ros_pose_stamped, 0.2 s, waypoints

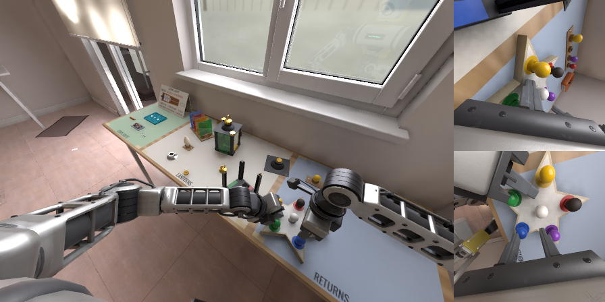R 337 -172 88, 1 0 -100, 90 -43 1, 41. L 390 -111 39, 28 -67 -69, 21 -65 73, 0. Base. Camera 119 18 555, 72 15 -68, 21 -98 0
right_pose: {position: {x: 0.3370, y: -0.1722, z: 0.0884}, orientation: {x: 0.846, y: 0.534, z: 0.002, w: 0.003}}
right_gripper: {position: 0.0406}
left_pose: {position: {x: 0.3903, y: -0.1113, z: 0.0390}, orientation: {x: 0.905, y: 0.155, z: 0.091, w: 0.386}}
left_gripper: {position: 0.0000}
base: {forward: 0.0000, left: 0.0000, turn_left: 0.000}

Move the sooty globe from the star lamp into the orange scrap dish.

right_pose: {position: {x: 0.3843, y: -0.1787, z: 0.0924}, orientation: {x: 0.846, y: 0.534, z: 0.001, w: 0.001}}
left_pose: {position: {x: 0.3899, y: -0.1095, z: 0.0243}, orientation: {x: 0.911, y: 0.157, z: 0.088, w: 0.371}}
